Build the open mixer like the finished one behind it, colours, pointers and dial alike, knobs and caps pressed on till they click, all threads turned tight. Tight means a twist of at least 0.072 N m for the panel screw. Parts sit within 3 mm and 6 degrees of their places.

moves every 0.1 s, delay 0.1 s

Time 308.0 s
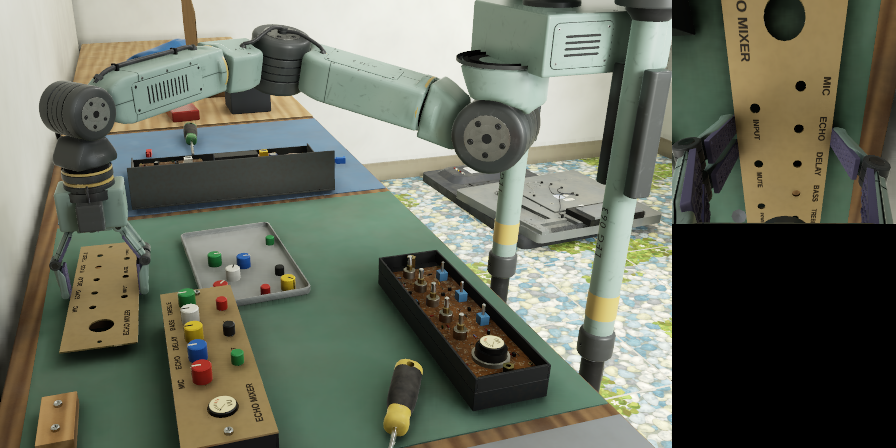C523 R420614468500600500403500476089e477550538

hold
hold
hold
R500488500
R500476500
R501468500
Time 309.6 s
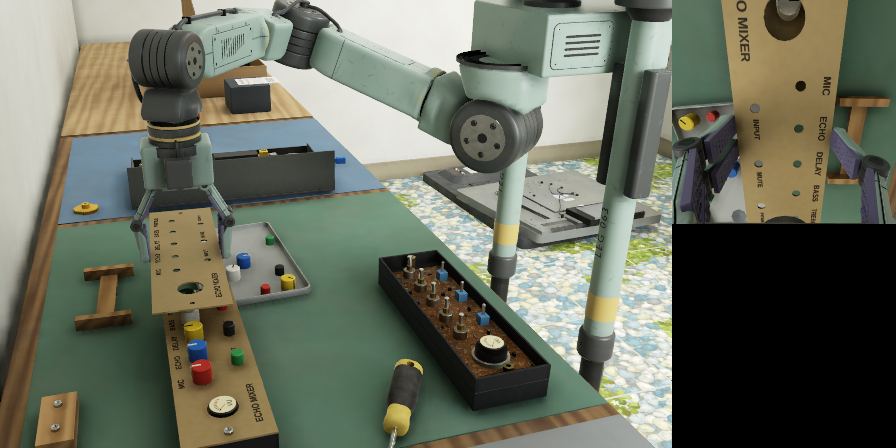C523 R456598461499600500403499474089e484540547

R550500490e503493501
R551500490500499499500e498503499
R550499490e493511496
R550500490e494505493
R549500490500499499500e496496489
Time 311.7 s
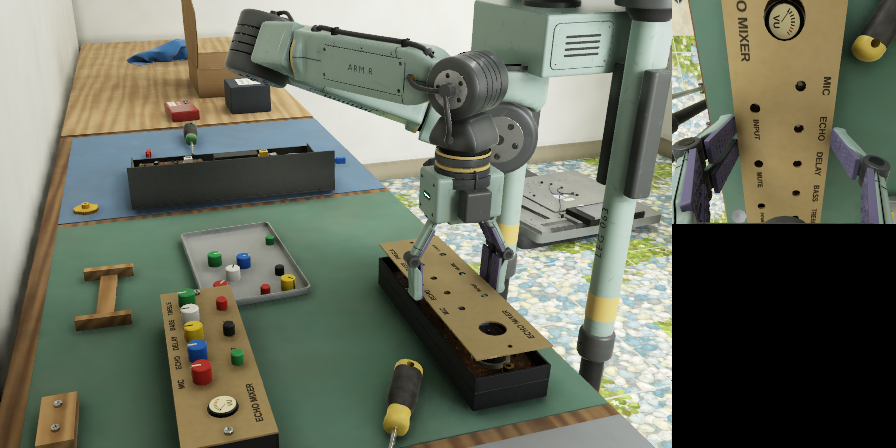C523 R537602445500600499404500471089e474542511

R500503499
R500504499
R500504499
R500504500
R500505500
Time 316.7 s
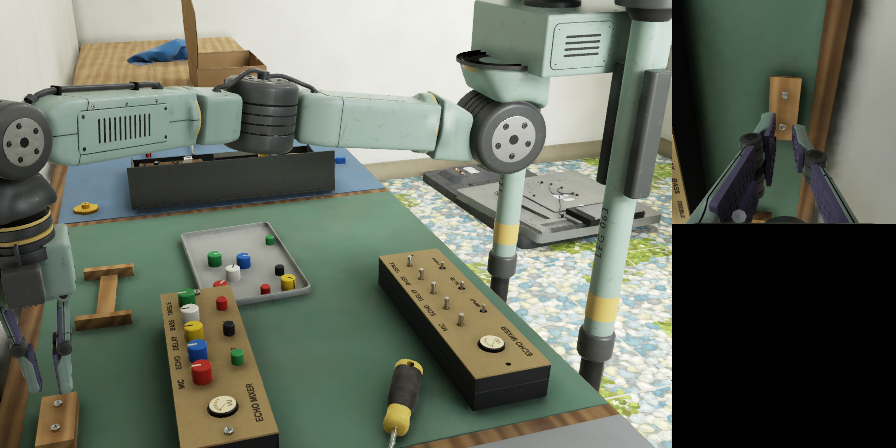C523 R427605402501600500406501465016e476557477

hold
hold
R501508501
R503515502
R503517502
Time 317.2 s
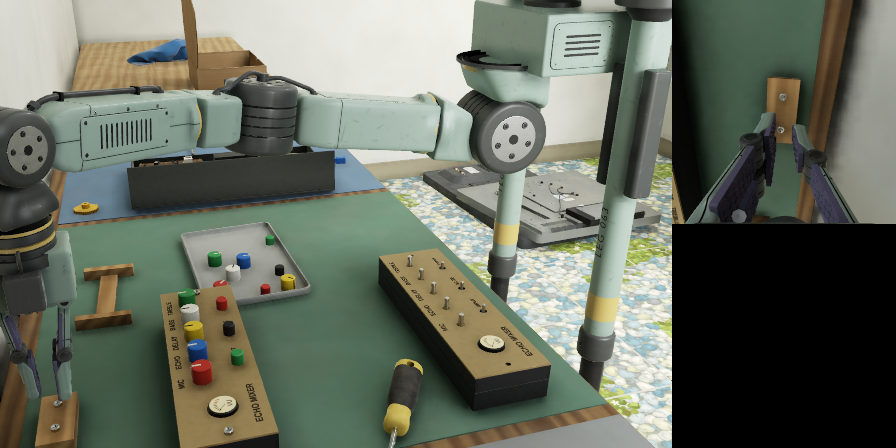C523 R427607402500600500406500465016e475559478

R501513501
R500507500
hold
R500501499500500500492
R500501499500500500484
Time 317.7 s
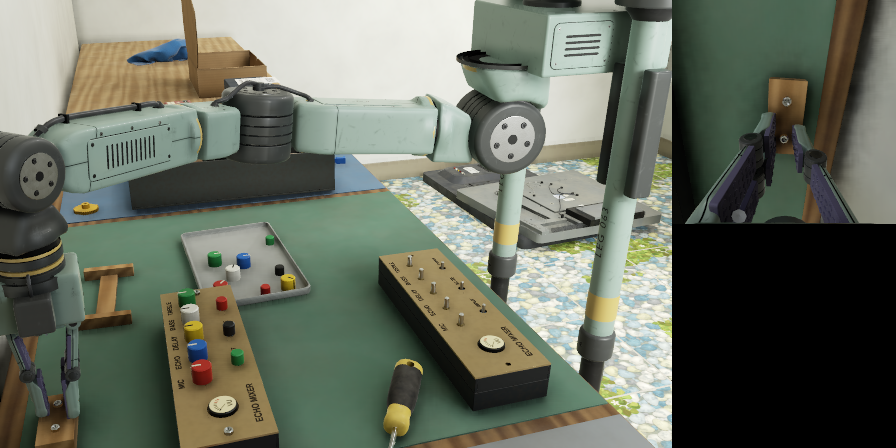C523 R428611403500600500406500465016e474561479

hold
hold
hold
hold
hold
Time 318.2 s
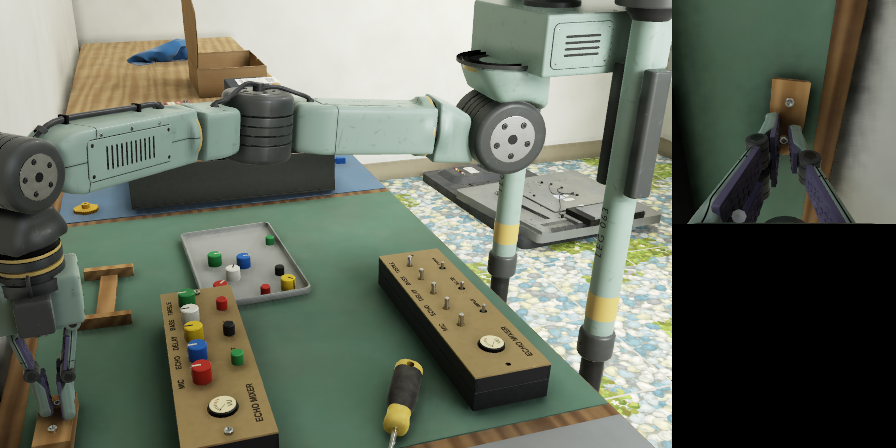C523 R428611402500600500406500465008e474561479

hold
hold
hold
R502488501500499500500
R506476501500497500500e501485502
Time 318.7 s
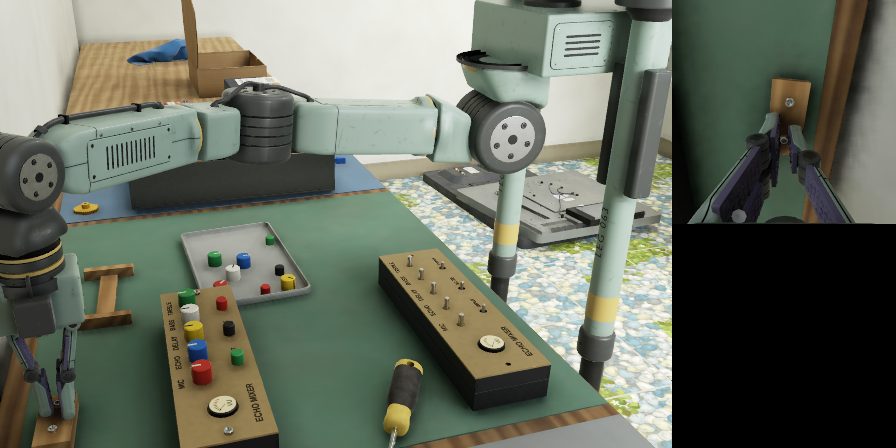C523 R428610402500600500407500464008e474560479

R522469502500489500500e499481512
R539471503500482500500e496485520
R548476505500477499500e496489524
R552482505500475499500e497491522
R554489505501474499500e498495518
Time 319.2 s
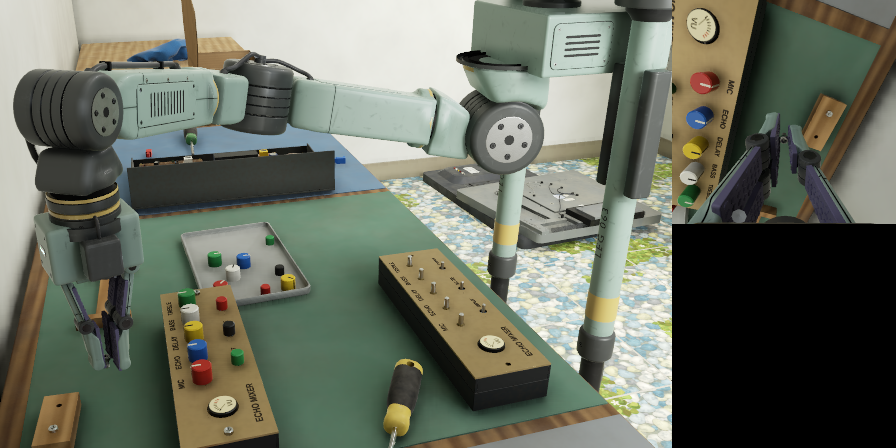C523 R448596404499600499423499436008e473552490

R556495505501474499500e498498514
R557498505501473499500
R558499505500473499500
R557500505500473499500e500495506
R557501505500473499500e503485502
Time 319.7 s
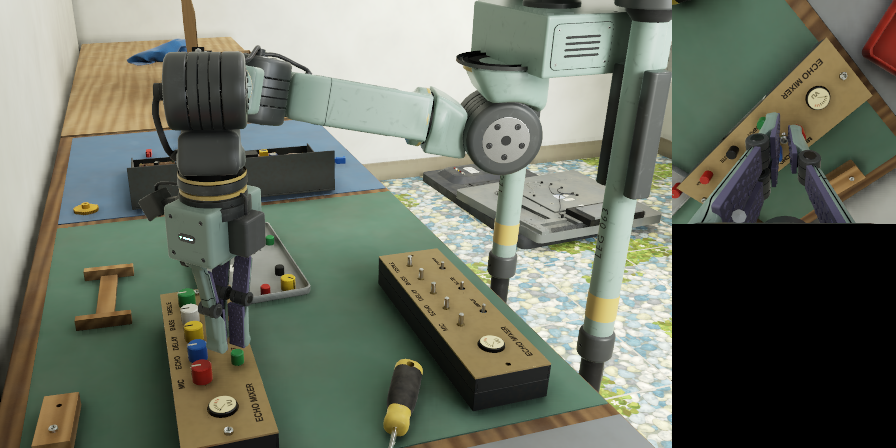C523 R478594407499600499462499407008e472551495

R557501505501473499500e503489498
R557500504501473499500e501499493
R558500504500472499500e501501489
R557500505500473499500e502501486
R558500505500473499500e503503481
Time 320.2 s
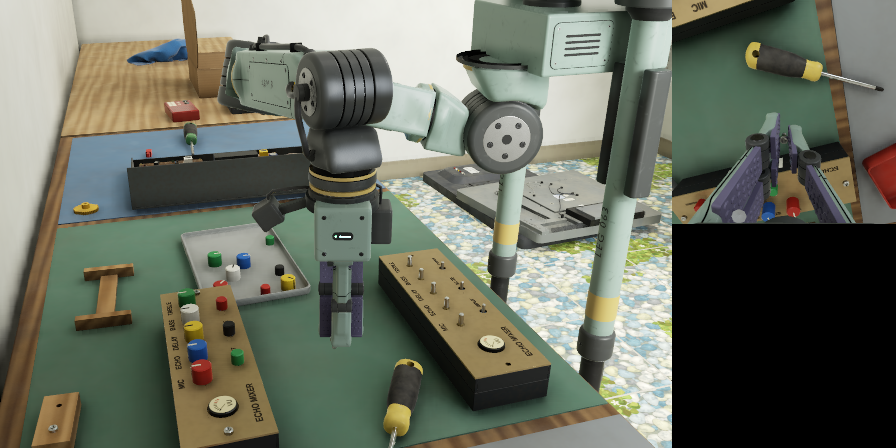C523 R508595410499600499511500401008e473548492

R557500505501473499500e504503477
R557500505501473499500e506500474
R556501505500474499500e509499471
R556502504500473499500e510501468
R551503504500476499500e511503468
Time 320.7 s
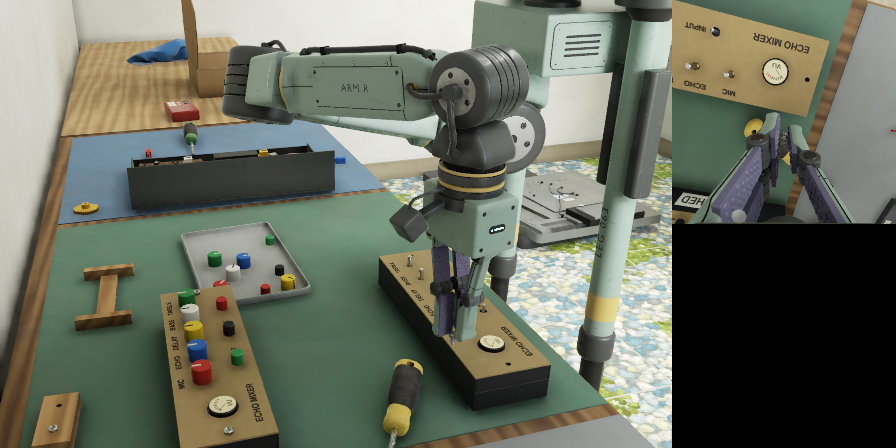C523 R538595412499600500558500418008e477548477

R535511503500484499500e508505477
R516517501500492499500
R504514500
R500505500
R500500500
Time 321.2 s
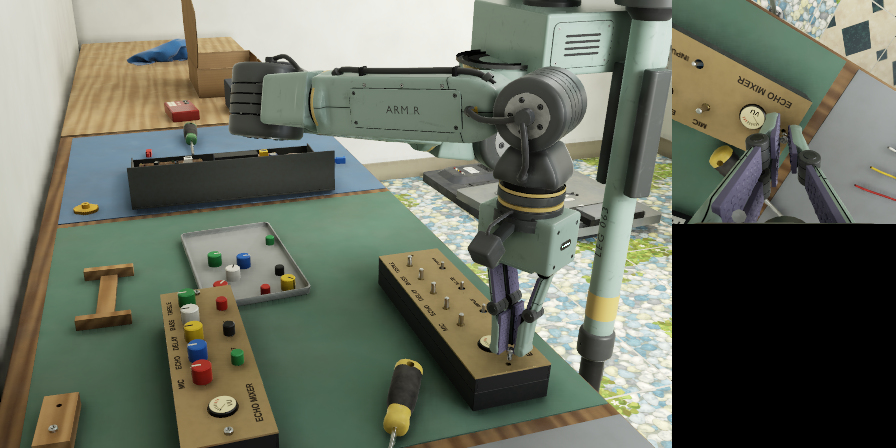C523 R548600413500600500570500429008e479551471

hold
hold
R500503500
R500507501
R500509501
R500508500
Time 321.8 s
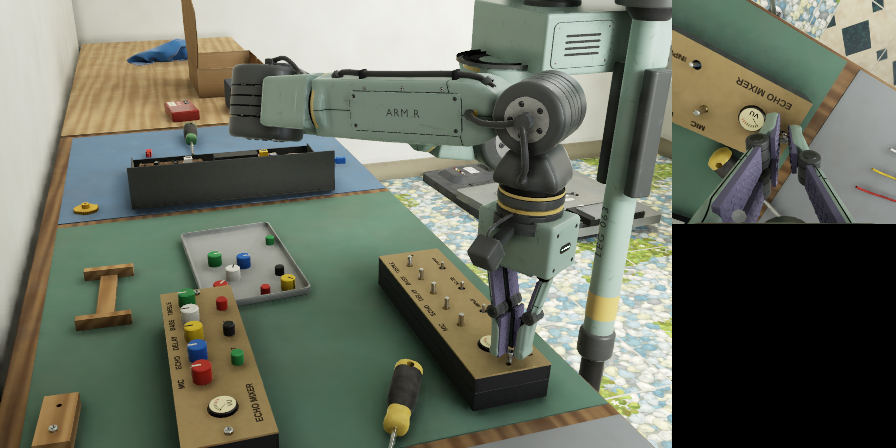C523 R548602413500600500570500428008e479553471

R500505500
hold
hold
R501502499500514500500
R501502498500529500500e502488502
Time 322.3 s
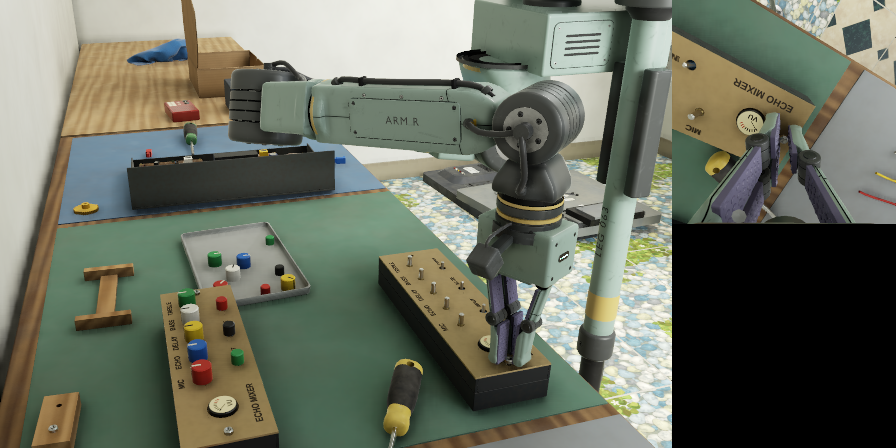C523 R548603413500600500564500423008e479553471

R501502498500543500500
R501501497500551500500e504483502
R500502497501555500500e505481502
R500502496500557500500
R499502497500558500500
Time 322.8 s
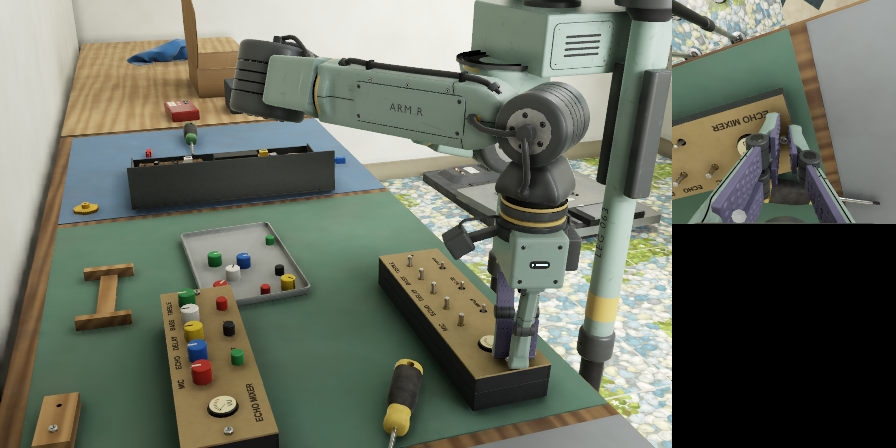C523 R549603412500600500478500402008e481543472

R499501497500557500500e501496500
R498501497500558500500
R497501498500557500500e498505500
R497501498500557500500
R497501499500556500500e499500502
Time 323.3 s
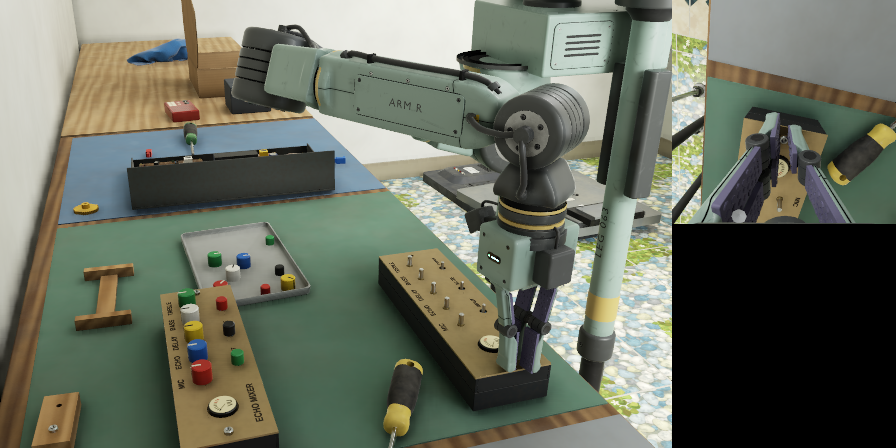C523 R547603410500600500405500470008e482542472

R497501500499557500500e499499503
R497501500500557500500
R497501501500557500500e498502503
R497501502500556500500
R498501502500557500500e497504503
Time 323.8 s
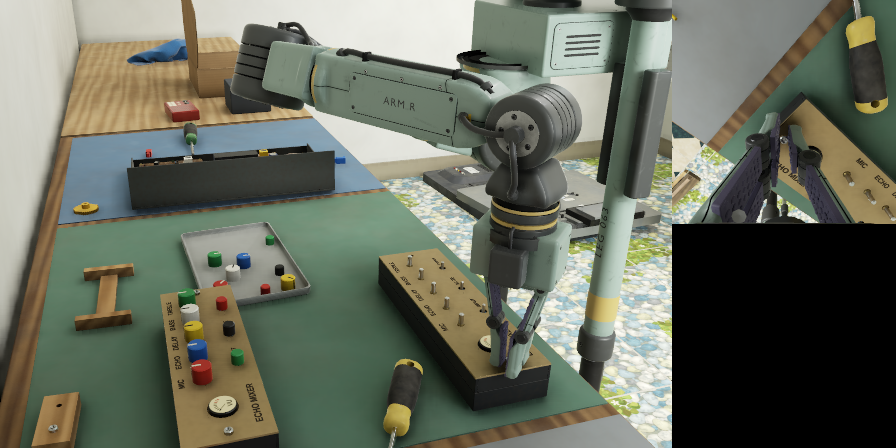C523 R546604411500600500427500568008e481541474

R498501503500556500500
R499501503500556500500e498501503
R500501503500555500500e499502501
R500501502500548500500
R500501502500536500500
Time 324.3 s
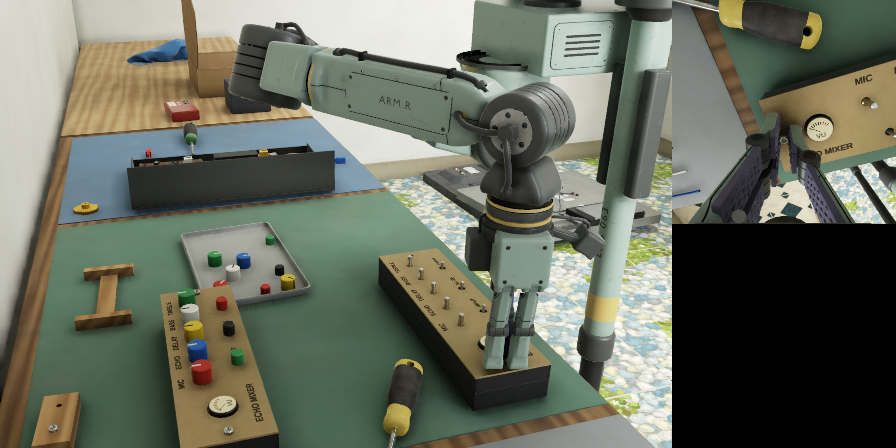C523 R545604412500600500517500599008e481540476

R500501501500521500500
hold
R500501500500501500500
hold
R500501500500500500510
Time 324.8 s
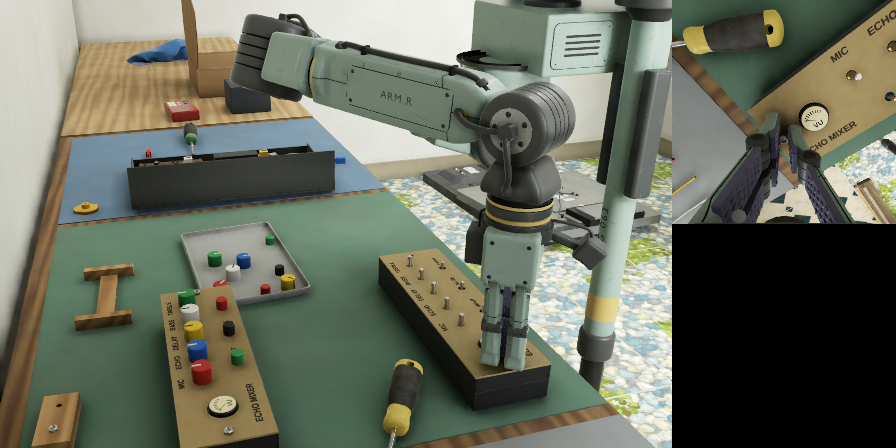C523 R545604413500600500535500594008e481539476

R500501500500499500505
R500501500500499500500
R500501500
R500500500500497500500
R500499499500486500500
